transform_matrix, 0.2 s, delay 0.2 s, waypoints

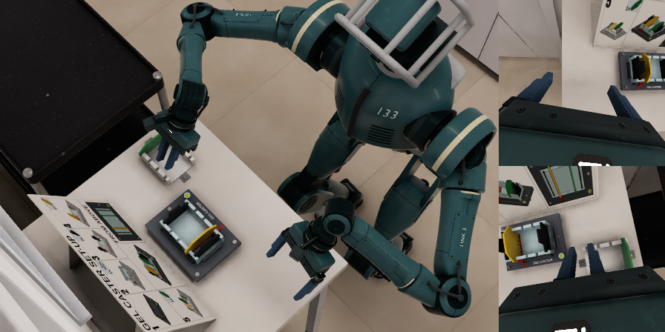R 506 -277 115, 51 1 -86, 2 -100 0, 22. L 497 139 151, 58 -11 -81, -21 -98 -1, 104. Base. Camera 848 477 1649, -28 -35 -89, -74 67 -3
right matrix: 0.859 0.015 0.512 0.506 0.011 -1.000 0.011 -0.277 0.512 -0.004 -0.859 0.115; gripper: 0.022
left matrix: 0.791 -0.205 0.577 0.497 -0.171 -0.979 -0.113 0.139 0.588 -0.009 -0.809 0.151; gripper: 0.104
base: 0.000 0.000 0.000

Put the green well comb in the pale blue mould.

right matrix: 0.866 0.009 0.500 0.479 0.008 -1.000 0.004 -0.366 0.500 0.001 -0.866 0.104
left matrix: 0.791 -0.204 0.577 0.497 -0.171 -0.979 -0.112 0.139 0.588 -0.010 -0.809 0.151
base: 0.001 0.000 -0.001
